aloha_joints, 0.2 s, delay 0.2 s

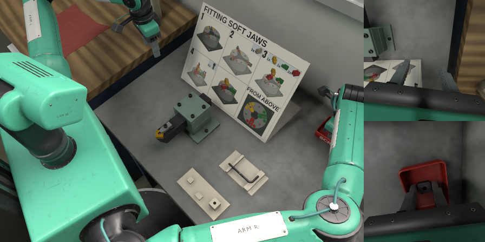R joints 92 24 -104 62 -84 76 -63, 764 -190 20, 6 1 -100, 98 18 6, 32. L joints 138 70 -120 129 112 -93 55, 411 329 214, -1 0 -100, 1 100 0, 60. Torso joints 550. Base. Camera 198 -425 944, 17 51 -84, 85 -50 -13
[2.411, 1.221, -2.097, 2.243, 1.950, -1.622, 0.953, 0.55, 1.603, 0.421, -1.815, 1.077, -1.462, 1.320, -1.108, 0.29, 0.550, 0.000, 0.000, 0.000]

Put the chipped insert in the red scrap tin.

[2.412, 1.221, -2.096, 2.244, 1.951, -1.622, 0.954, 0.55, 1.692, 0.449, -1.817, 1.137, -1.419, 1.384, -1.086, 0.54, 0.550, 0.000, 0.000, 0.000]
